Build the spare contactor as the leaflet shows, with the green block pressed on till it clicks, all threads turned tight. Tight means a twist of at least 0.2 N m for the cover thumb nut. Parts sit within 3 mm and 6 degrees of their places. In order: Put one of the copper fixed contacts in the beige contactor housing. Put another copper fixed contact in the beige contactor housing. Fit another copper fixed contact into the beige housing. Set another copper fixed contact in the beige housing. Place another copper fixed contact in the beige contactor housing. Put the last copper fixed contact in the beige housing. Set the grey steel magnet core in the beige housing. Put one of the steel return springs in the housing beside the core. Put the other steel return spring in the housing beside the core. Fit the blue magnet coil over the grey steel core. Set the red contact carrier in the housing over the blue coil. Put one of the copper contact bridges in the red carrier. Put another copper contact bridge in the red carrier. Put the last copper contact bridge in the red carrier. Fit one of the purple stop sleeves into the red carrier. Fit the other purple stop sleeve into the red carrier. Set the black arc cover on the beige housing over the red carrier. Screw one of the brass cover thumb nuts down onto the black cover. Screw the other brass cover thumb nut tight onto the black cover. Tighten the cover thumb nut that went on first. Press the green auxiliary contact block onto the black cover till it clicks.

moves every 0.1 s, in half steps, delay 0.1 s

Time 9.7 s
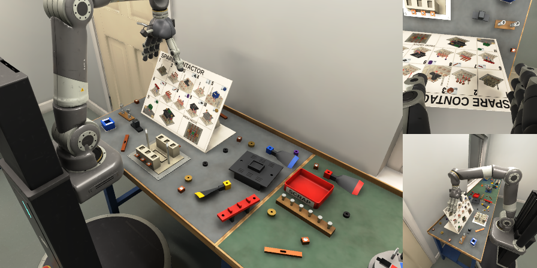C537 R460637561500600500427500568152t500408676i530590678m500590678r470590678e410560476

hold
R500496500
R500486500e500486500
R500472500e500470500
R500460500e500460500
R500452500e500458500
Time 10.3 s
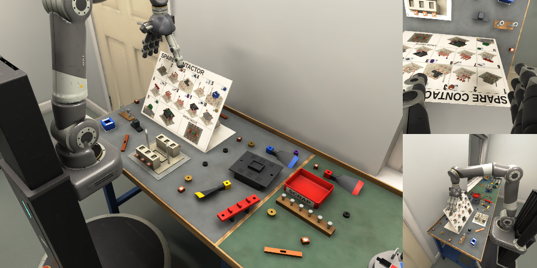C537 R460632561500600500427500568152t500408676i530590678m500590678r470590678e410556476

R500448500e499458498
R500452500e500460500
R500460500e500460500
R500462500e500460500
R499462498e500460500
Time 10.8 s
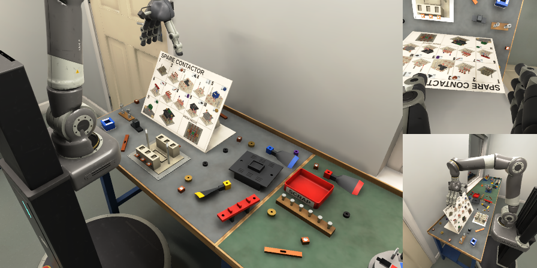C537 R460620561500600500427500568152t500408676i530590678m500590678r470590678e410545476

R500460500e500460500
R500462500e500460500
R500462500e500460500
R500460500e500460500
R500460500e500460500
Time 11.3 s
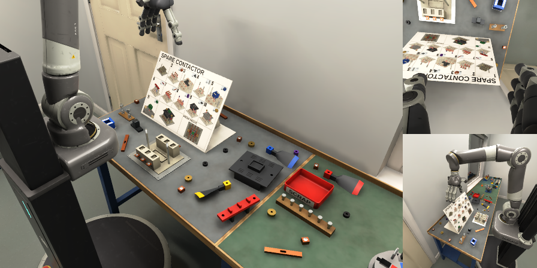C537 R460609561500600500427500568152t500408676i530590678m500590678r470590678e410534476

R500464500e500460500
R500474500e500460500
R500486500e500474500
hold
hold
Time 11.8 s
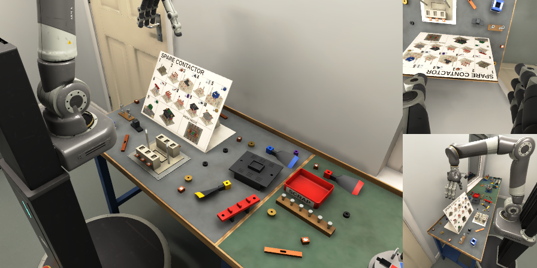C537 R460602561500600500427500568152t500408676i530590678m500590678r470590678e410524476

hold
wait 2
Ri500503499r500503499
Ri500513494r500513494
Ri500520490r500520490
Ri500528483r500528483
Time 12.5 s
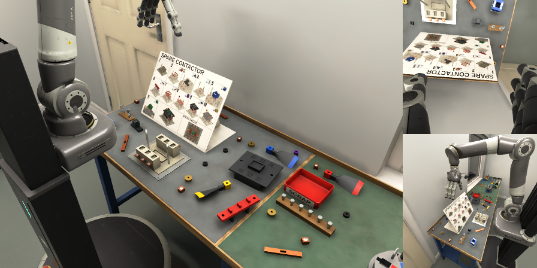C537 R460602561500600500427500568152t500408676i530598675m500590678r470598675e410524476

Ri500521485r500521485
Ri500511491r500511491
Ri500505496r500505496
hold
Rt500501500i500507494m500499500r500507494
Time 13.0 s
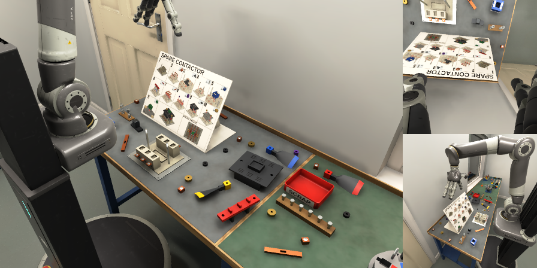C537 R460602561500600500427500568152t500407676i530620661m500590678r470620661e410524476

R501494510t500509500m500491500
R504488528500502500500t500512500m500488500
R506498557500506500500t500511499m500489499
R510518585500508500500t500509499m500490499
R509546591500508500500t500507500m500489500
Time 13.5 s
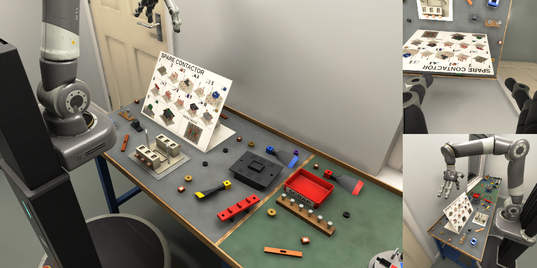C537 R462602573500600500429500571131t500421676i530625657m500575678r470625657e416527486

R509570583502510501500t500507500m500488500
R507582577502510501500t500507500m500488500
R509588583502510499500t500507500m500488500
R508594585504510499500t500508500m500488500
R507596581504510499500t500508500m500488500
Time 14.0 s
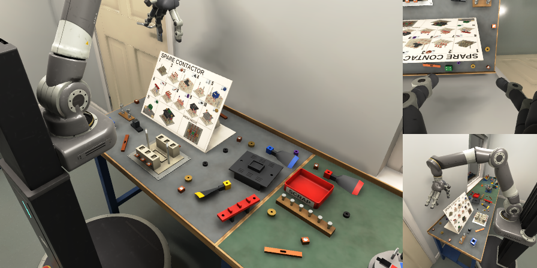C537 R464622594499600499436500577106t500430676i530625657m500559678r470625657e425536502

R501598570504510499500t500509499m500488497
R497604561504512501500t500509500m500488492
R493610556504512501500t500510500m500487486
R491614550504512499500t500510500m500488485
R489616549504514499500t500510500m500496493
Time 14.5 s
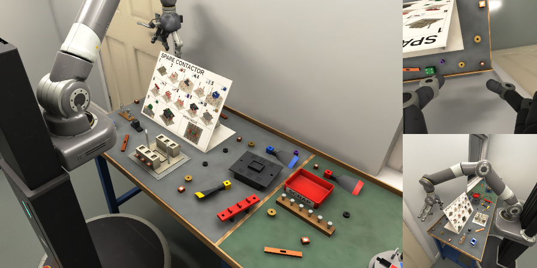C537 R463650612498600501445498583073t500442676i530625657m500538667r470625657e431552521

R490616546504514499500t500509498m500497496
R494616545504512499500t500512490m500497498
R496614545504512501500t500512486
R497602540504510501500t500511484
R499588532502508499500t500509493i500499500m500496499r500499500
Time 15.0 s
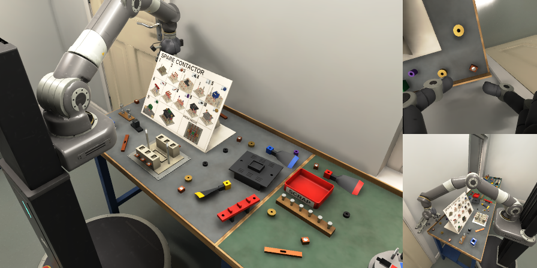C537 R460685626498600502456497590047t500461663i530625657m500531660r470625657e434576538

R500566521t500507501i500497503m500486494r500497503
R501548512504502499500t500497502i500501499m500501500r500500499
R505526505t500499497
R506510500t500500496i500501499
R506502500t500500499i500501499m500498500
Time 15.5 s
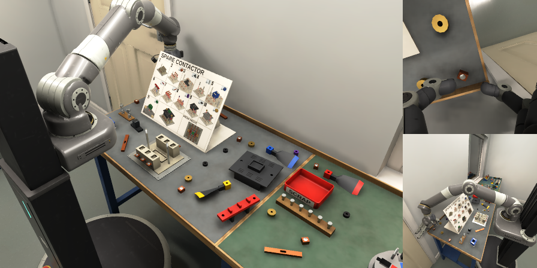C537 R460696629498600504457496590042t500465659i530623658m500530659r470622659e434583541

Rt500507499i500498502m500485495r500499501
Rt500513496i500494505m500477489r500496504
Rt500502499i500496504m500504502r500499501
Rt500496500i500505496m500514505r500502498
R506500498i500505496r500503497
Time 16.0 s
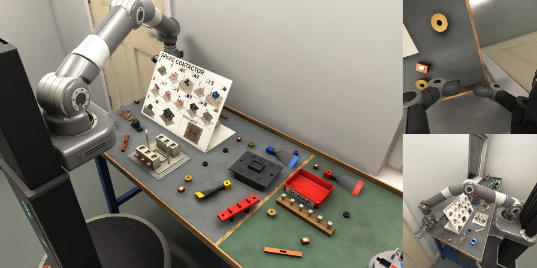C537 R460696629498600504457495590024t500472657i530618663m500519656r470621660e435583541

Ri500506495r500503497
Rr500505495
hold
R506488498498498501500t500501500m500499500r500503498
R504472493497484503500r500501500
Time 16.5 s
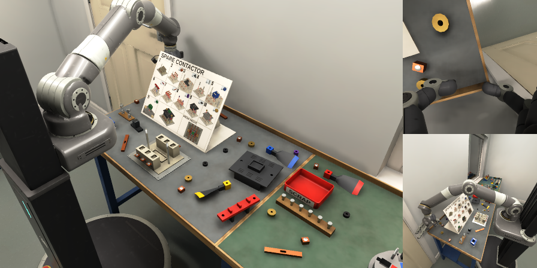C537 R460696628498600504456496590041t500466657i530624658m500531660r470624658e435583541

R503460482494464508500t500502500r500501500
R504462470491444511500
R506474463489432512500m500499501
R507490460487428512500
R510504462486428510500
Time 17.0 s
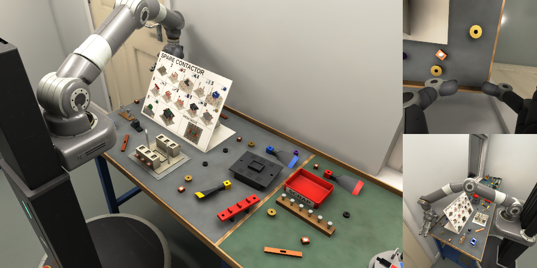C537 R461688620491599492416497554038t500468657i530624658m500530660r470625657e440583538

R512516468483428507500
R510520478485432504500
R505522488486440502500
R502522493487454499500
R501526496494474500500
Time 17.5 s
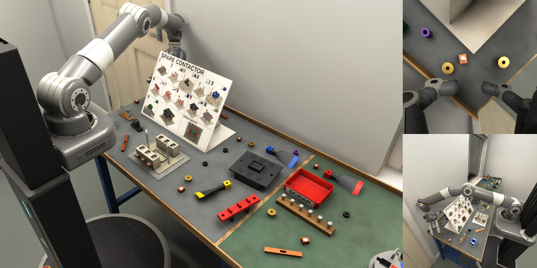C537 R463692615496597476400496502038t500468657i530624658m500529660r470625657e439591542

R501524498498490499500
hold
R501502502500500500500
hold
R500500500
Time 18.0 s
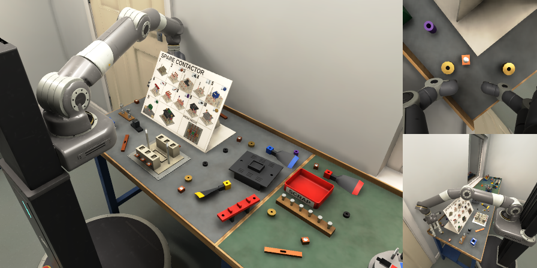C537 R464696615498597474400497494038t500468657i530624658m500529660r470625657e438595544

R500490494502504499500
R505472480507510496500
R511470466512518492500
R512488453516526491500
R508506454516524491500
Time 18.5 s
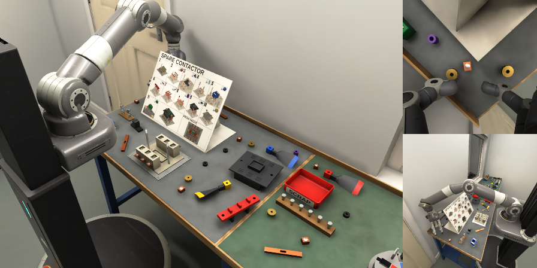C537 R466692608500598482400502507038t500468657i530624658m500529660r470625657e441579536

R504518470509514495500
R502522487504506499500
R501516498
hold
hold
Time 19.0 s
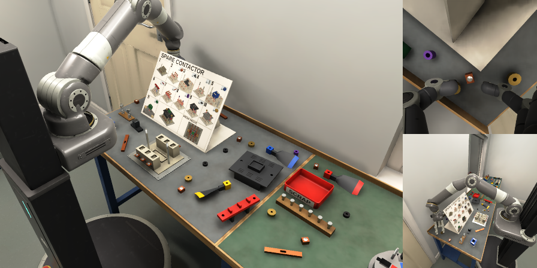C537 R466696604502599487401504514038t500468657i530624658m500529660r470625657e442574533

hold
R500514500t500505501m500495500
R500526500
R500530500t500504500m500495499
R500526500t500503500m500495500
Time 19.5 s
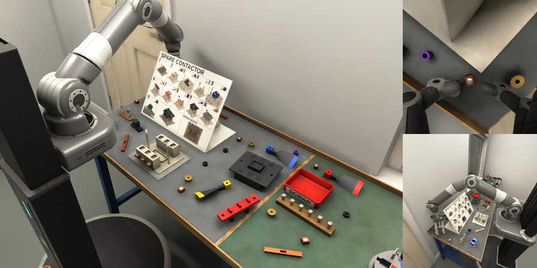C537 R466700604502599487401503514029t500472658i530624658m500525660r470625657e443577534

R499518498t500503500m500495500
R500510500t500503500m500495500
Rt500504500m500495500
R500502500t500504500m500495500
Rt500504499m500495500
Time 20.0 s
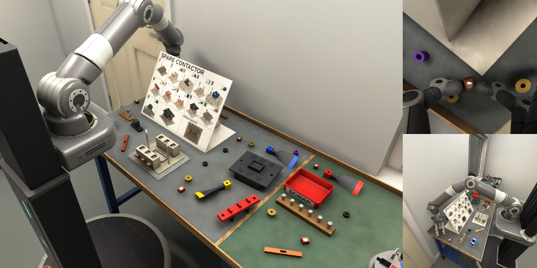C537 R466703604502599487401503514019t500476659i530624658m500518660r470625657e443579535

Rt500504499m500495500
Rt500504499m500495500
Rt500504500m500495500
Rt500500499m500499500
Rt500502498i500499500m500496497r500497502
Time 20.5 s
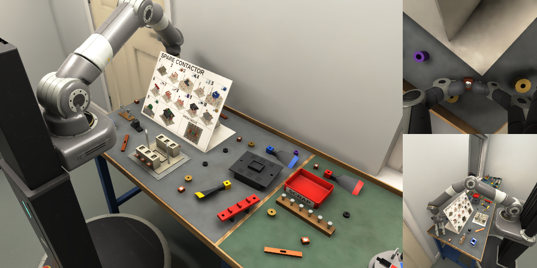C537 R466703604502599487401504514009t500480658i530624658m500513661r470625657e443579535

Rt500504497i500495504m500492495r500493506
Rt500506497i500492507m500490494r500493506
Ri500493506r500492506
Rt500508496i500494504m500489494r500492506
Ri500495504r500492506
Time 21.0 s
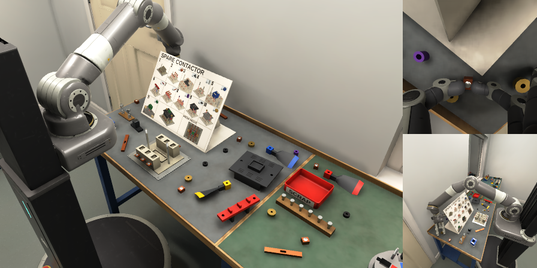C537 R466703604502599487401504514009t500480658i530613666m500512660r470616664e443579535

Ri500497502r500492505
R500498500r500492505
R503480503r500492505
R506458507498498499500i500498501r500492505
R512430520498496499500r500492505
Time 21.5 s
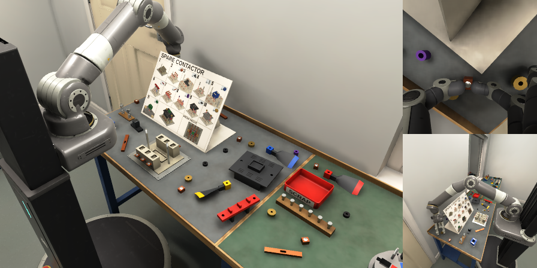C537 R467699605501599486401503513009t500480658i530608670m500512660r470606670e443577534

R515412531500496500500i500497502r500492505
R515408531500496500500i500496502r500492504
R516408527
R514404521500498500500
R513398515500498500500i500497501r500498501
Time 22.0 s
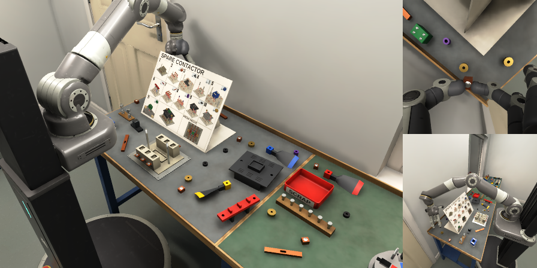C537 R471676612502599487401503510009t500480658i530603673m500512660r470596676e440573533

R508388500
R499382484498502501500i500496502
R490386459498506501500i500495502
R484398438500510500500
R477412419500512500500
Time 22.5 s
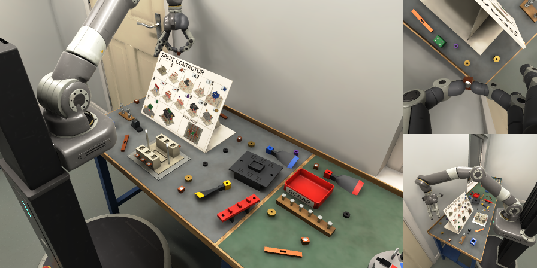C537 R471645607502599487401503512009t500480658i530597675m500512660r470595676e436561526

R470426409498514501500
R466442404496514501500
R465452398496514501500
R466464389498516501500
R467476383498518501500
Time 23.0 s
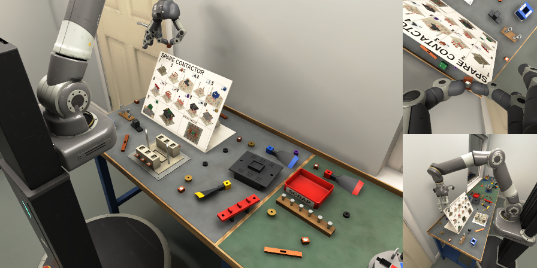C537 R462628581501599487403504525009t500480658i530595676m500512660r470595676e427538503

R472496379496520501500
R478520379497520503500
R489550389499518502500
R501574400498518501500
R509592416498518501500
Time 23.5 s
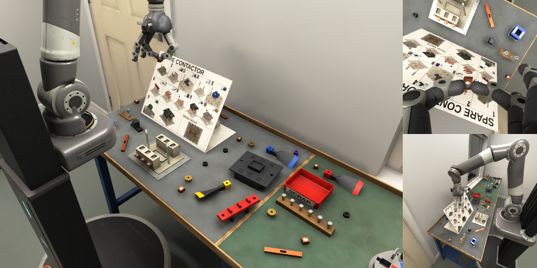C537 R457633549498599487409504541008t500480658i530595676m500512660r470595676e414525480

R510600426498518501500
R504594420498520501500
R497586409498524501500
R493580404500524500500
R492580407500520500500
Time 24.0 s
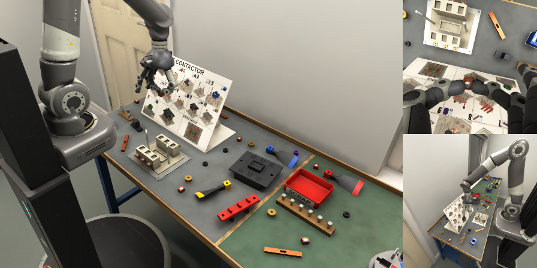C537 R458659526494599486419504559008t500480658i530595676m500512660r470595676e416525477

R494580414500516500500
R496578422500514500500
R499568438500512500500
R498558457499508498500
R500544477
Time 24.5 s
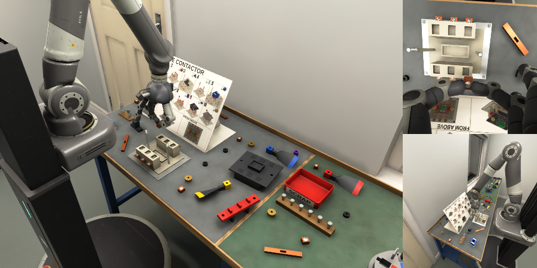C537 R457680505492599487429503570008t500480658i530595676m500512660r470595677e423527479

R500532494
R500518500500500500500
Rt500509495i500499500m500489495
hold
hold
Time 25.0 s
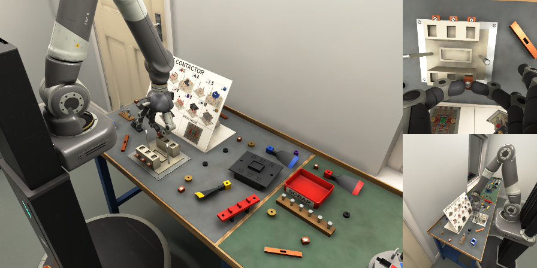C537 R457686503492599487429504571008t500480658i530594676m500512660r470595677e428530482

R500504500
R501510502499498498500
R501512502
R500510500
R501510498
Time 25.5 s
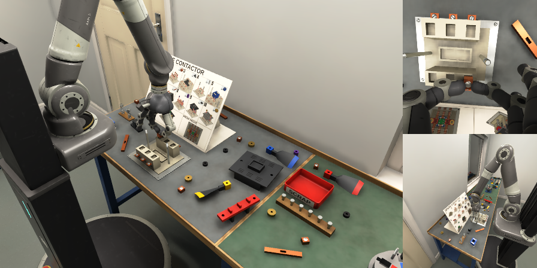C537 R457688504493599487429504570008t500481658i530594676m500512661r470595677e429530484

R500510500
R500506500
hold
R500500500
hold
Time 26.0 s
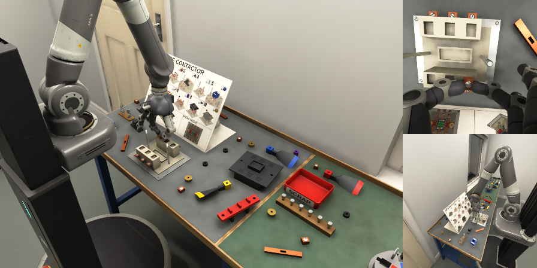C537 R457690503493599487429504570008t500481658i530594676m500512661r470595677e431531485

Rt500506497m500491496
R500502500t500502499m500497499
R500504500t500499500m500501500
R500504500t500498500m500502500
Rt500496500m500504500
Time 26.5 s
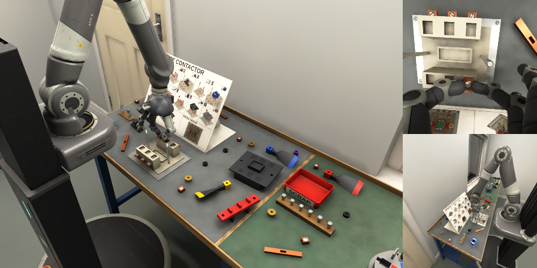C537 R457691503493599487429504570009t500480658i530594676m500513661r470595677e432532486

Rt500495500i500502499m500506500r500502499
R500496500i500514493m500508500r500516491
R500478500t500498500i500517491m500506499r500519489
R499458498i500520488r500519488
R499454498i500515490r500515489
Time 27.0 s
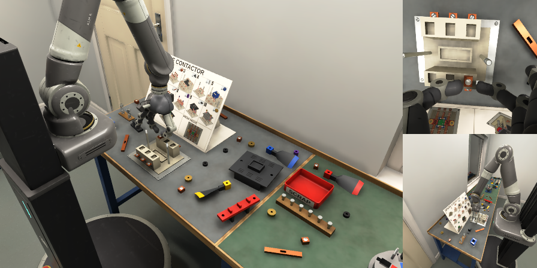C537 R457686503493599487428504570022t500476658i530611667m500521660r470613666e428529482

R500462500t500501500i500512491r500511491
R501480502t500501500i500508493r500507494
Rr500504497
R500500500i500503498
Ri500502499
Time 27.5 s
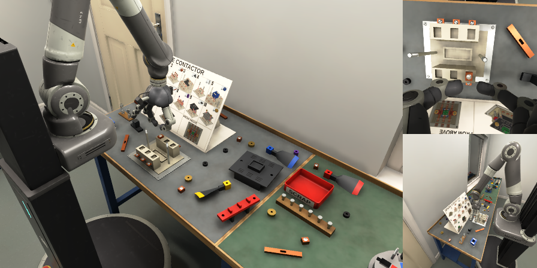C537 R457681503493599487429504570022t500476658i530623658m500522660r470625657e424527479

B501500499
B506500489
B514500474
B519499464
B517499467
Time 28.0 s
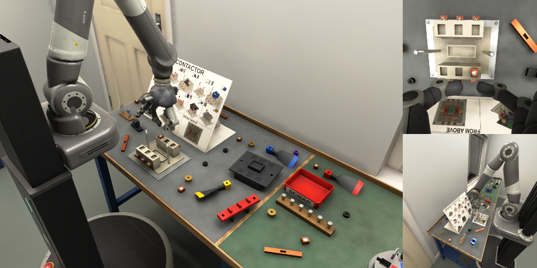C537 R462681503493599487432504573022t500476658i530625657m500522660r470624657e427527480

B509500482
hold
hold
hold
hold
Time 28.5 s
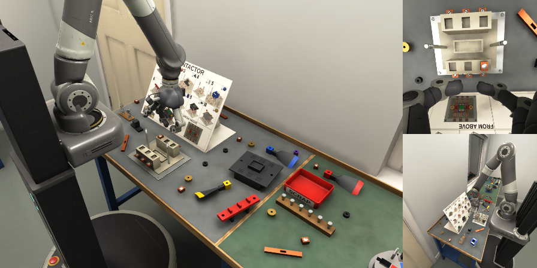C537 R467681501492599488436504577022t500476658i530625657m500522660r470624657e432527480

R502474499500506500500t500493500m500507500
R508446498500518500500t500490500m500510500
R521428492501542502500
R535426486501566504500
R545436481499578504500
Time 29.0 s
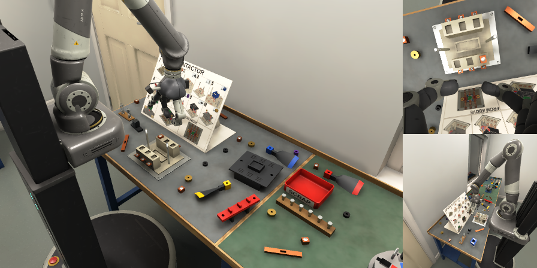C537 R470668500489599491455504589039t500468658i530625657m500531660r470624657e425525475

R547448476499582504500
R551454469501582504500
R559460458501582502500
R573468450501582502500
R585476447502580501500
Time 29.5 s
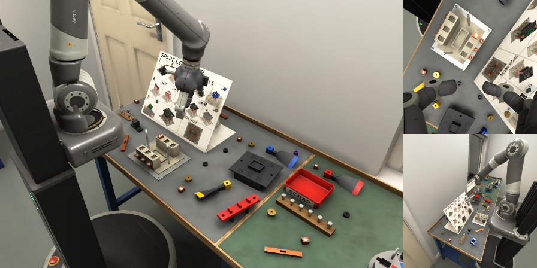C537 R487654490484599504539502592042t500466658i530625657m500531660r470624657e424524470

R592488451502578501500
R593498461502578501500
R598506470502578499500
R601512475501580498500
R606516478501580498500
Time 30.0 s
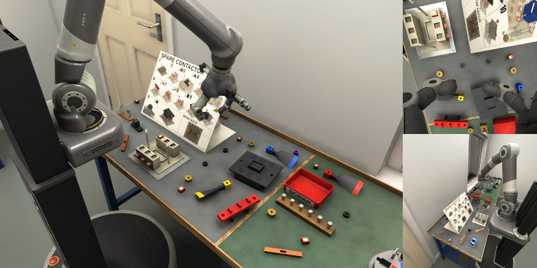C537 R514654480491598517592502539042t500466658i530625657m500532660r470624657e440529471

R612518483503580497500
R616522486503580495500
R618526485501580496500
R621528488501580496500
R624532490500580494500
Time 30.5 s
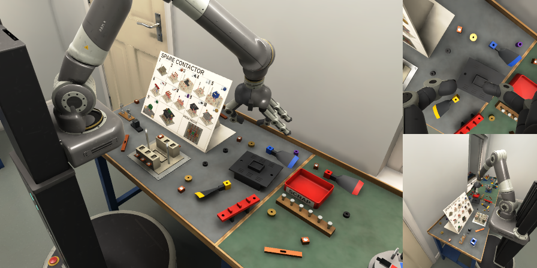C537 R543659476505598520595501470042t500466658i530625657m500532660r470624657e456537475

R620534491500580494500
R619536493500580494500
R615540494498580492500
R609542496498580492500
R601544496498580492500
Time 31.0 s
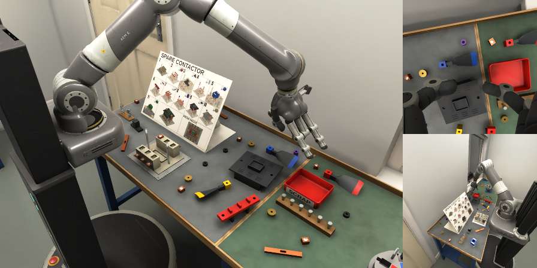C537 R576669473520598509546499411042t500466658i530625657m500532660r470624657e475556485

R593548496498580494500
R583554499498576494500
R575558500496570495500
R558566500496558495500
R544574500496544495500
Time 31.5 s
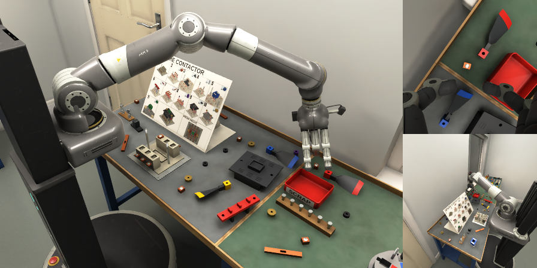C537 R601685471522597490471496404042t500466658i530625657m500532660r470624657e492593495

R525566501499526496500
R509548502499510498500
R502526501499502498500
hold
hold
